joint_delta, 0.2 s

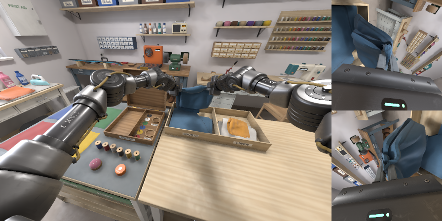R joints 105 8 -115 48 -28 -1 41, 878 -95 1128, 81 29 -51, -53 0 -85, 8. L joints 103 10 -114 52 -27 -5 41, 871 89 1103, 81 -30 -50, 53 0 85, 7. Torso joints 713. Base. Camera 137 21 1426, 80 19 -57, 23 -97 0

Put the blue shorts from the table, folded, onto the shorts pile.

R496523504556511458505498 L493514500536513467499497 B500500500
